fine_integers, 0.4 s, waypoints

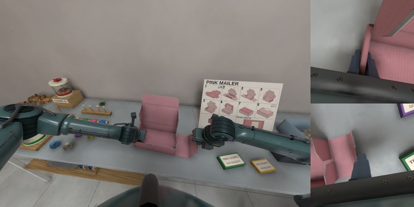R 390 -231 65, 35 -2 -94, -26 -96 -7, 0. L 496 74 22, 62 -10 -77, -25 -96 -8, 12. Base. Camera 113 -4 528, 79 -3 -61, -4 -100 0
39012,-23050,6548,-30380,4211,-5471,0,49555,7362,2235,29161,-4163,10491,1244,0,0,0

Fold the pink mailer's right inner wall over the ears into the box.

39706,-20444,3710,-27788,4567,-6448,0,49630,7278,1522,29211,-4114,10790,1089,-4,-11,0
